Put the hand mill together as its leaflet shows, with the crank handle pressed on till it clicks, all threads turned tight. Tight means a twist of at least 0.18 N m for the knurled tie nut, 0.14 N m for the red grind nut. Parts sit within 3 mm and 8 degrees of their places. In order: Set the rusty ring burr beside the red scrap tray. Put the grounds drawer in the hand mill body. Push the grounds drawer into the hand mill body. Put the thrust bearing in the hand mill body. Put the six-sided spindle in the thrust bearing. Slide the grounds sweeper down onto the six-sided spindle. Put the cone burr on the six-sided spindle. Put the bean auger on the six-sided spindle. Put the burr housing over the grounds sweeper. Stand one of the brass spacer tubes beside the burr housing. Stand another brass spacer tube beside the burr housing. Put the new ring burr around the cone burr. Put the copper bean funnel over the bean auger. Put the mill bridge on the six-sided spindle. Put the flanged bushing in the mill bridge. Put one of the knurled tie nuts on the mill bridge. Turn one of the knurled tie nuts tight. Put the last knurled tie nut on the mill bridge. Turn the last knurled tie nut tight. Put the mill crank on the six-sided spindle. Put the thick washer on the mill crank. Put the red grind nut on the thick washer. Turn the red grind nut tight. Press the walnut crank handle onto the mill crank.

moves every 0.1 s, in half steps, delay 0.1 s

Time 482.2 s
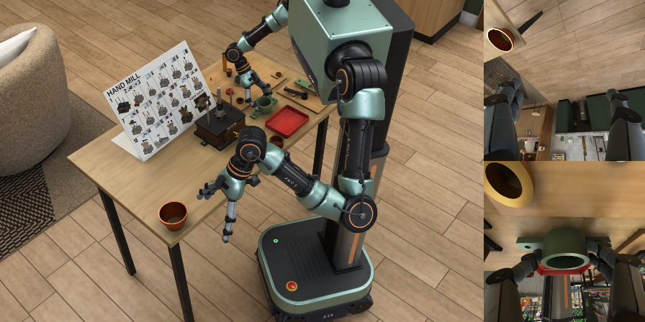C547 R511836649546582465561500579062t500460645i512538646m488542647e545737670 L474758445459589481541500409126t500575645i512426647m488426647e562752442

R502474499
R502482499
hold
hold
hold
R499482498500492500500
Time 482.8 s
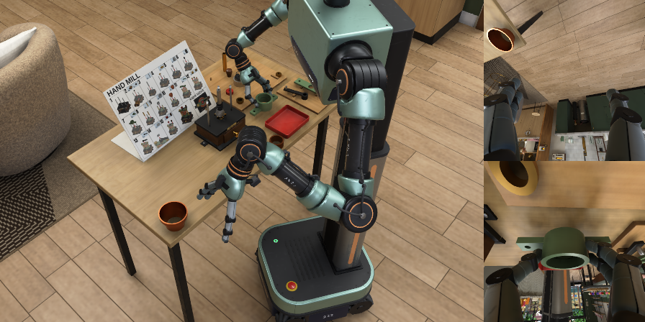C547 R511832649546582465561500579062t500460645i512538646m488542647e544731674 L474758445459589481541500409126t500575645i512426647m488426647e562752442

R495466496500482500500
R490452493500474500500
R484448489500470500500
R479444488500468500500
R475442487500466500500
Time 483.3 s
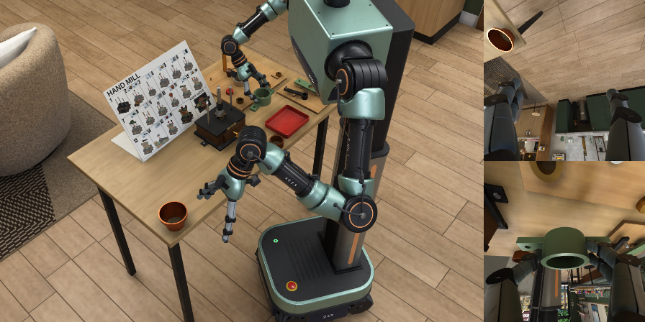C547 R509823648551582474546500589062t500460645i512538646m488542647e541727677 L474758445459589481541500409126t500575645i512426647m488426647e562752442

R474444485500466500500
R476448485500466500500
R479452486500466500500
R483460488500468500500
R487470490499472498500
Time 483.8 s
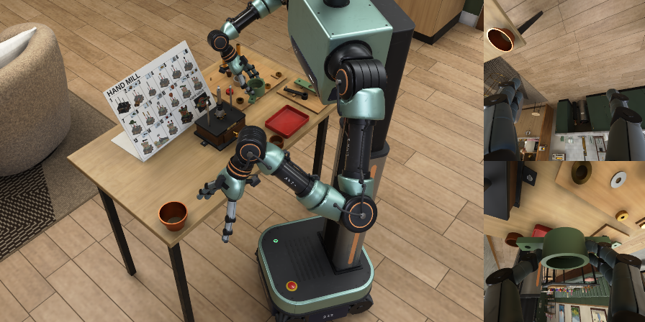C547 R502810645556582491516500599062t500460645i512538646m488542647e535726678 L474758445459589481541500409126t500575645i512426647m488426647e562752442

R492480493499476498500
R496488495500482500500
R499492496500486500500
R502496499500492500500
hold
